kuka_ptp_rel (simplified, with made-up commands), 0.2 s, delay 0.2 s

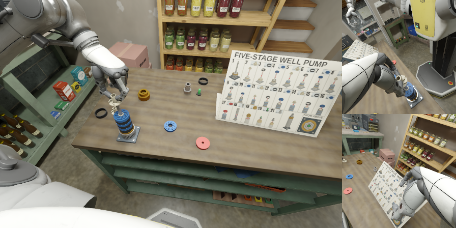R joints 109 96 -85 108 127 -63 10, 563 -338 353, -15 25 -96, 86 50 0, 38, tips 13 14 127, 17 88 129, 7 47 80, -11 43 71. L joints 33 78 -2 131 131 -89 -22, 391 280 203, -20 1 -98, 1 100 1, 4, tips 17 -37 122, 19 -64 123, 7 -49 68, -11 -47 60. Torso joints 676. Base. Camera 128 22 511, 62 18 -76, 28 -96 0

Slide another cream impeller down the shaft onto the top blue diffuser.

R: GRIP(38.5)
L: PTP_REL {A1 -0.61, A2 -0.22, A3 -0.21, A4 0.21, A5 -0.66, A6 0.25, A7 -0.32}
L: GRIP(0.0)
